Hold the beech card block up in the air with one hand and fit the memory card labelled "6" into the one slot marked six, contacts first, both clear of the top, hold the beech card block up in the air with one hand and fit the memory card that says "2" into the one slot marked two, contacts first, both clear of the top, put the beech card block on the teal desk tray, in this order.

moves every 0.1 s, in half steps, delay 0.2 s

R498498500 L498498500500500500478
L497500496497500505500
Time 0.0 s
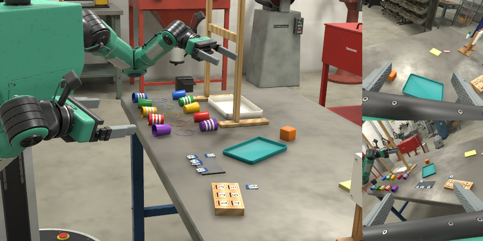C519 R469583501564519574570526433110e368631494 L541583647577530444442498419110e458607750

L496504491490502510500
L496510480480502522500
L495514473472502534500
L495518466467504541500
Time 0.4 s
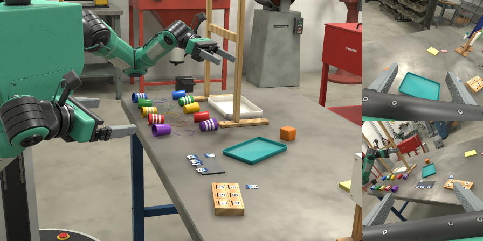C519 R469583501564519574570526433110e368631494 L541585644574532441442486420088e460607749

L493518465466504544500
L493520465469502547500
L493518465471500549500
L493518465471500551500
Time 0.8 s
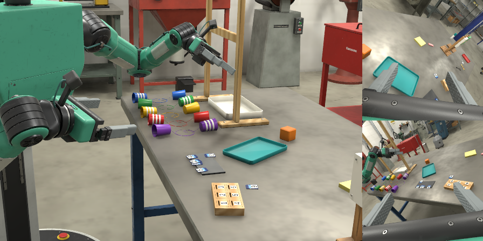C519 R469583501564519574570526433110e368631494 L540589637560539431452449429088e465606747

L493518467473498550500
L493518467478498551500
L493518467480498551500
L493518467480496553500
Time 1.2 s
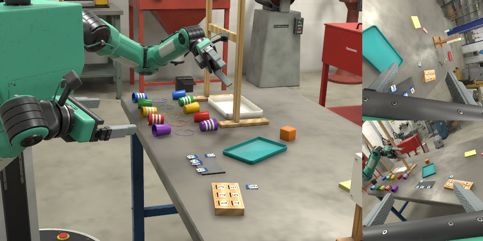C519 R469583501564519574570526433110e368631494 L539594629544545423479421442088e472603746

L491518467482496555500
L491518467486496554500
L494518469488496553500
L494516469491496555500
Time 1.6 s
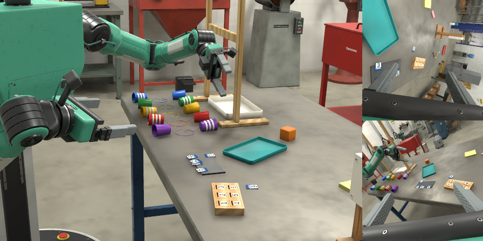C519 R469583501564519574570526433110e368631494 L538599621527550417516413453088e480597744

L494516469493494555500
L492516469494494554500
L492516471496494552500e541454482
L495514475500494551500e535498473
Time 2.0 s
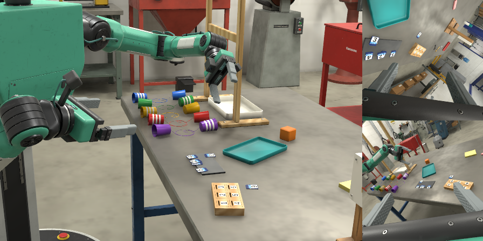C519 R469583501564519574570526433110e368631494 L537603613508552415553426459088e489586741

L493516473503494555500e532552455
L491518465505492556500e532570445
L493524454511490555500e540558435
L492528438516484552500e546554422
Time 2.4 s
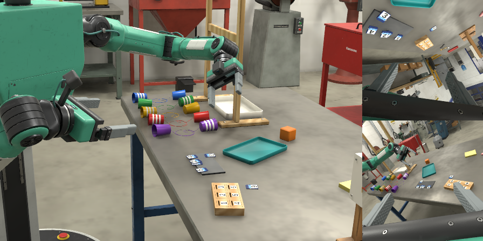C519 R469583501564519574570526433110e368630494 L536608607490553416581455462088e496592733

L492530418521480545500e549552409
L493532405525476534500
L495530401529476521500
L495528401529476511500
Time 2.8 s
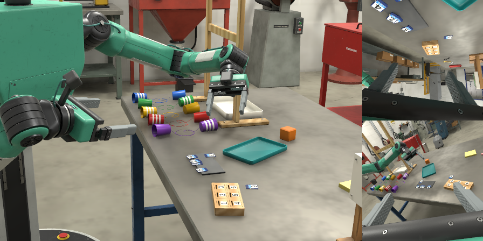C519 R469583501564519574570526433110e368630494 L535615589482561423595491470088e506603714

L495528403527474503500
L497530403526474499500
L498532407524476497500
L497540415520480496500
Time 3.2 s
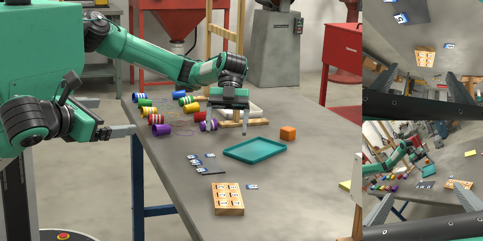C519 R469583501564519574570526433110e368630494 L534623564493577437600501490088e515607689

L498552431512488498500
L500556447504494499500
L499548465
L498532480
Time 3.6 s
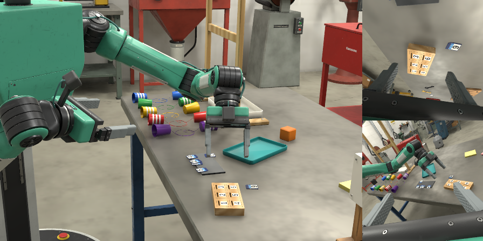C519 R469583501564519574570526433110e368630494 L533632550499582443600500498088e516611670

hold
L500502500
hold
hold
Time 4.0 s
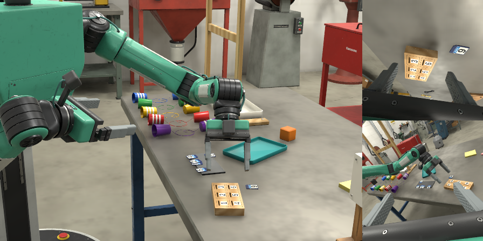C519 R469583501564519574570526433110e368630494 L533637547499582442600500498088e515613668

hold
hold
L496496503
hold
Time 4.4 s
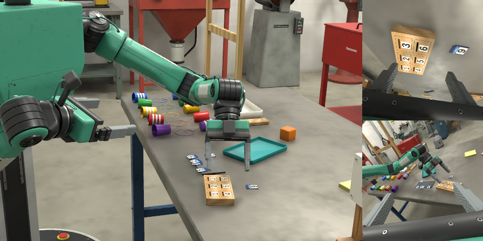C519 R469583501564519574570526433110e368630494 L533637547499582442600500498088e515613668

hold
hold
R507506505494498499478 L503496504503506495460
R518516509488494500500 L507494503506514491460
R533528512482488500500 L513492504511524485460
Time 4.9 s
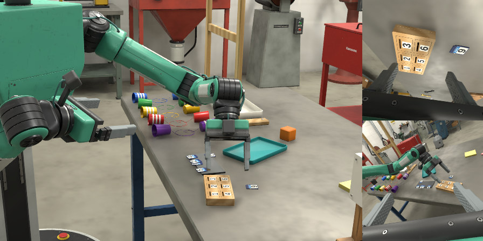C519 R469584501564519574570525433110e368630494 L533637548499582443600500498088e516612668

R545538513475484499500 L519490504516532480480
R552542516471482500500 L522490506518538478500
R553542518471482500500 L522488508518542478500
R552544516471480498500 L524488507518544478500
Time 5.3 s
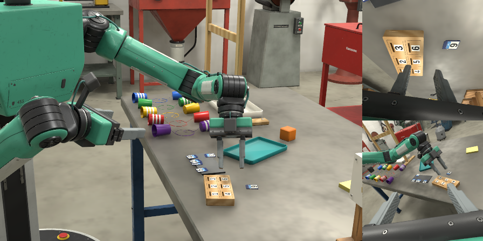C519 R478591503557531576576515437088e377626492 L537635548499587451597488477043e519607664

R552544516471478498500 L524488507518546480500
R552544514473478499500 L524488507519546482500
R552544514473478499500 L522486508519546484500
R552542516473478499500 L522486508520546486500
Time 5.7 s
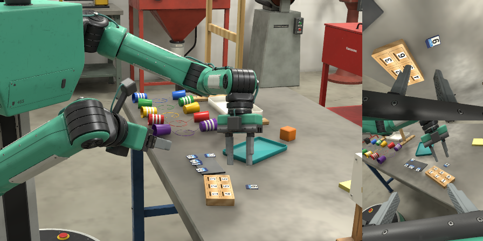C519 R490601506544547576586502449088e389619492 L542634550499593464580479443043e522599658

R552542516475476499500 L524486506518546486500
R552542514476474501500 L522488506518546488500
R552542514476474501500 L522488508518548490500
R552542514477474498500 L522486508519548492500
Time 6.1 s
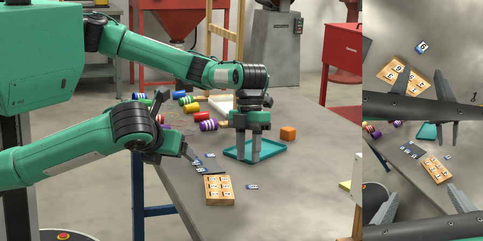C519 R502611509530561573594494466088e404610495 L548631551499598478552482417043e523592651

R552544514480474500500 L524486507519548494500
R553546518480474500500 L522496506520548496500
R551550522482478500500 L520512506516544497500
R547556531488486500500 L513538504510530498500e495498475
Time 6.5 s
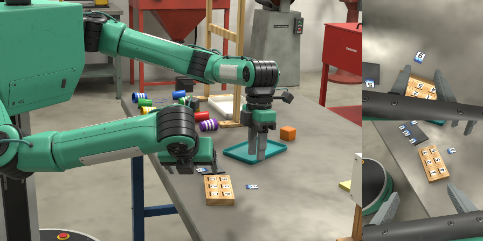C519 R514621512515572567599490488088e419599502 L553629552499600493517493402043e523586643

R538556539494494501500 L507558503506514499500
R527544533 L500554502
R515530524498500498500 L496536501500500498500
R505516513 L496518501
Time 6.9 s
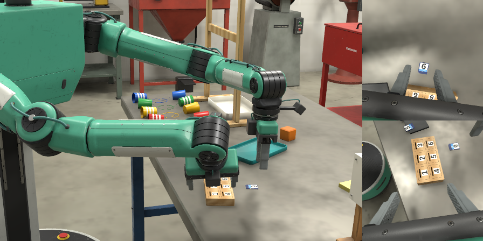C519 R525634519508577563600491499088e431593513 L556639553499600501498501400043e522588640

hold
hold
hold
hold
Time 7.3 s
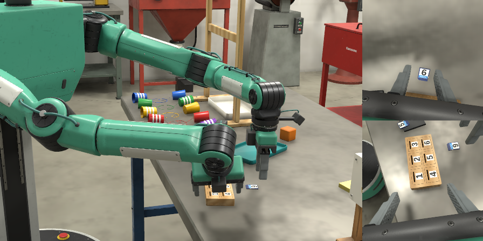C519 R527637522508578562600490499088e432593515 L556643553500600500498500400043e522589640

hold
R492494502
L496498499
R494496501
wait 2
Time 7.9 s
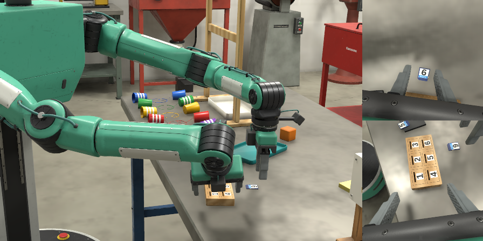C519 R526637522508578562600490498088e431594514 L556643552500600500498500400043e522589640

R500504512502500500500 L496508499500500500488
R504512522504498499500 L493518495
R505520527506498499500 L493524493498502500500
R506522529 L493526495
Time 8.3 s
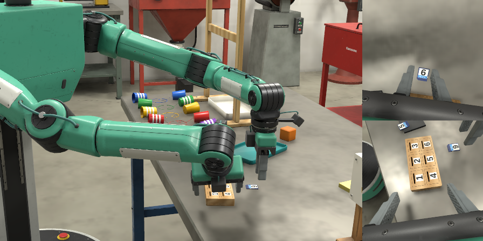C519 R527638524508577564600490499088e433594516 L555645552500600500498500400031e522590639

R504522528502500500500 L495520497
R500518522502500500500 L498514498
R496516519 L498508500
R495514515 L496506501
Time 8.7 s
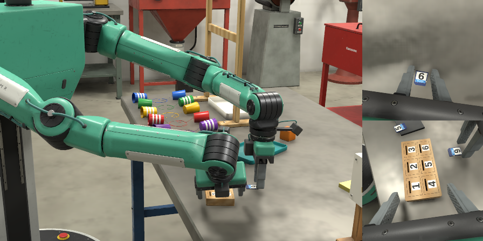C519 R529643529508575566600490499088e435595520 L555650551500600499497499400031e521592639

R496508509
hold
hold
R494496501500500500460 L498498500500500500470
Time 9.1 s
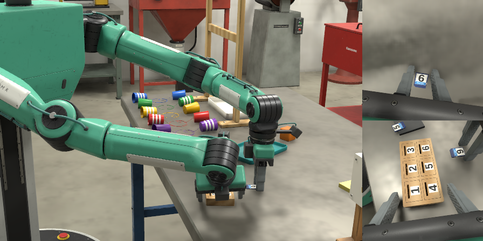C519 R529646531508575566600490499088e435596521 L555651551500600499497499400031e521593639

R494496501500500500460
R494496501500500500460
R494496501500500500460
R494496501500500500490
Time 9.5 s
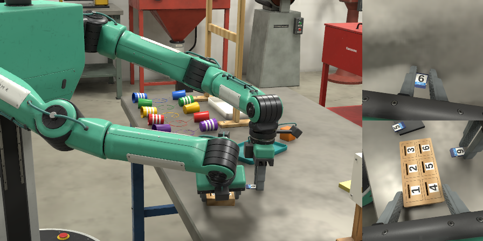C519 R529646531508575566600490499070e435596521 L555651551500600500497500400023e521593639

R494498501500500500490
R494498501500500500490
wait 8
L498478500
L498458500500498500500
L498436498498488500500
L497426496496474501500
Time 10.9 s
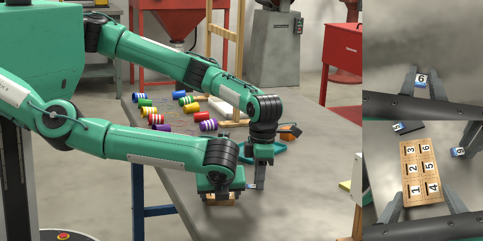C519 R529646531508575566600490499070e435596521 L555648551500600499497499400023e521591639

L497436496495456503500
L497456495491442506500e503490504
L498466492489436508500e502494502
R492496502 L498468492491436508500
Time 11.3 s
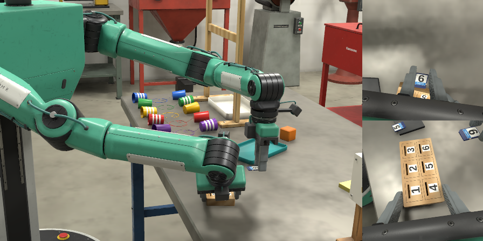C519 R529646531508575566600490499070e435596521 L555635550499600495523496403023e523588641

R492488502 L496468493492436510500
R490474502 L497468495492436512500
R487456505 L499466494492436512500
R482442504 L499466494493436514500
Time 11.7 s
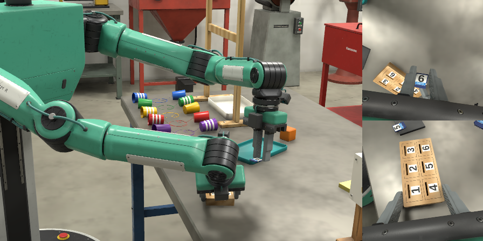C519 R529644531508575566600491499070e434597519 L555628549496599487567493426023e523588642

R483434505500510502500e482514479 L496468493493436516500
R488436511502522508500 L496468493493436518500
R495452513502530512500 L499468494493438518500
R500464512503536514500 L499468494496438519500
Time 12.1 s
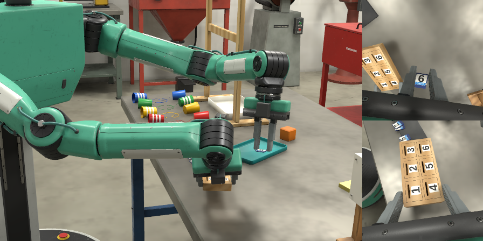C519 R526632533510576564599492493070e428601514 L555621547493597478595500467023e523588643

R500472512503540514500 L499468494496438521500
R501474514505542513500 L498466492494438522500e502496498
R501472514507542513500 L496466493494438522500
R502472512506540511500 L497466495496440523500
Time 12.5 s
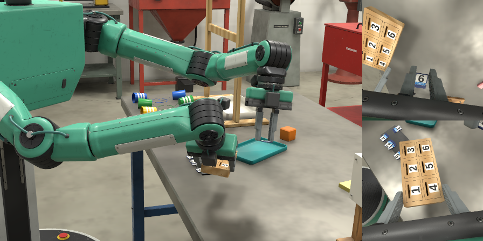C519 R527625535521576561594503465070e424605511 L555615546490595471598515515023e523588644

R502472512508540511500 L496468493497440527500
R502474512509540513500 L498466492495440527500
R500474512511540512500e493516505 L499466494497440527500
R501474514510540510500e493518507 L499466494498442529500
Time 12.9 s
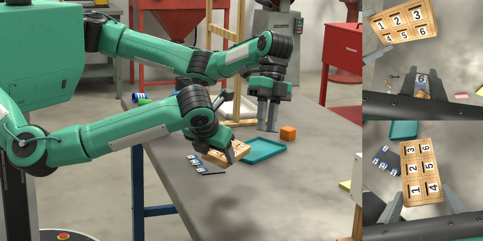C519 R528619538533576557577513438070e421609510 L556608544488592463576533556023e523589644

R503474514512540508500e495516507 L498466492498442531500
R502472512514540507500 L499466494498442531500
R502472512514540509500 L497466495498444533500
R502472512514540509500 L496466493498444533500
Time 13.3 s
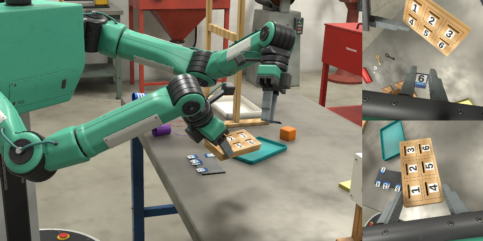C519 R529614541544574551553525419070e419613511 L556601543485588455534547581023e523588643

R500472512516540507500 L498466492499444535500
R500472512517540505500 L496466493499446537500
R500474512519538504500e502516518 L497466495499448537500
R502472512519538504500e504516522 L499466494500446539500
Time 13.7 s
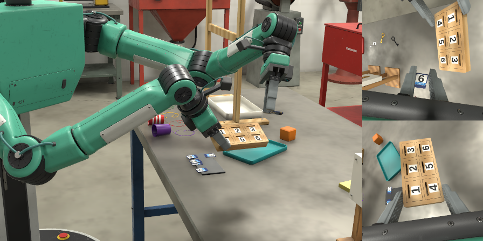C519 R530608544556571543520539410070e418615512 L556593541483583447478549584023e522589641

R503472514519538504500 L499466494500446541500
R500472512521536504500 L497466495500450541500
R500474510521534502500 L497466495500450541500e502492491
R500478508518530500500 L498466492502450542500
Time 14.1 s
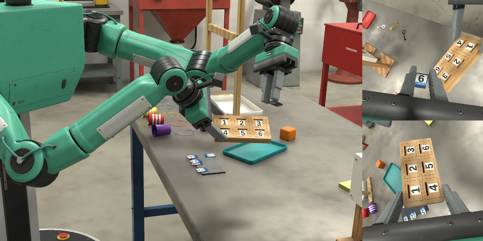C519 R531603546564568537496551414070e419619516 L556586540481578441438537569023e522589640

R500482508513522502500 L496466493503452544500
R499486504508514500500 L494472491501454545500
L486500480501462536500
L478530472502472528500
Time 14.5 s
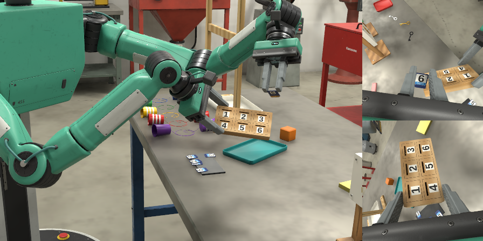C519 R531599548570565531478561424070e419620519 L557579539479573435409510540023e522588639

L476548470501484516500
L474552473
L477548476
L482536481
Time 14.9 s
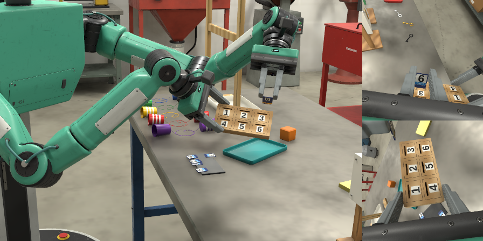C519 R531599548570564531477562425070e419620519 L553587533478569431403492523023e519596637

L488518492
R498496500500502500500
L498498500
hold
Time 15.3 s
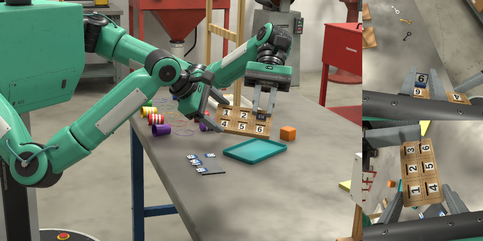C519 R531599548570564531477562425070e419620520 L550594530478569431403493523023e518599637

hold
hold
R498498500
R500498498
hold
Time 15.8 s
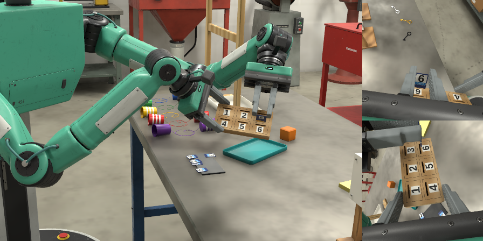C519 R531599548570564531476562425070e419620520 L550594530478569431403493523023e518599636

hold
hold
L499502506
L500508510500498502500
L501512514
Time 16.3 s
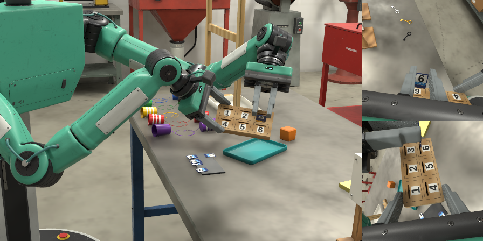C519 R532599548570564531476562425070e419620520 L550594530478569431403493523023e518599637

L503512514
L502506508
L496502503
L496502503
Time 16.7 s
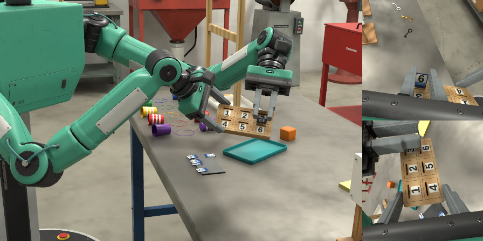C519 R532599548570564531476562425070e419620520 L551597533478569431403492522023e517601639

hold
L496500503
L496500503
hold
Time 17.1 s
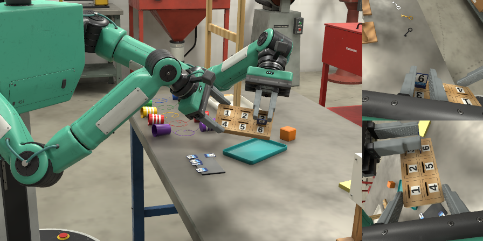C519 R532599548570564531476562425070e419620520 L551597533478569431403492522023e517602640

hold
L497502505
L498506509
L500506508498500502500
L500504508
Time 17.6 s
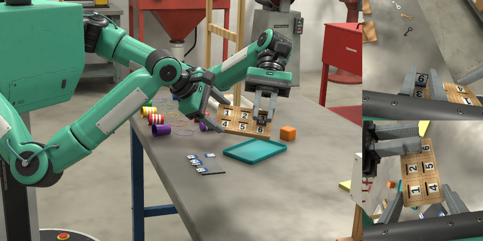C519 R532599548570564531476562425070e419620520 L551598534478569431403492522023e517603641

L497504507
L497502505
hold
hold
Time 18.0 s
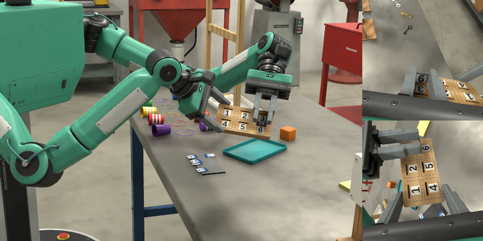C519 R532599548570564531476562425070e419620520 L551600536477569431403491522023e517604642

hold
L498498500500500498510
L498498500500500498506
hold
hold
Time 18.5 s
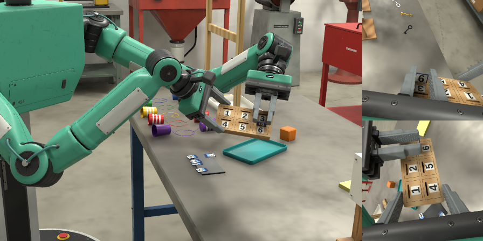C519 R532599548570564531476562425070e419620520 L551600536478569431403491522033e517604642

L496496499
hold
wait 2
L499482506
L505462515
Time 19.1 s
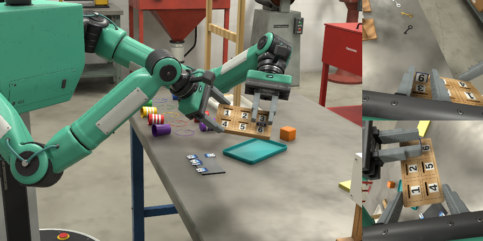C519 R532599548570564531476562425070e419620520 L551600536478569431403491522029e517604642

L512440530
L514432542500502498513e520462516
L494454560498508492500
L468488574495514487500
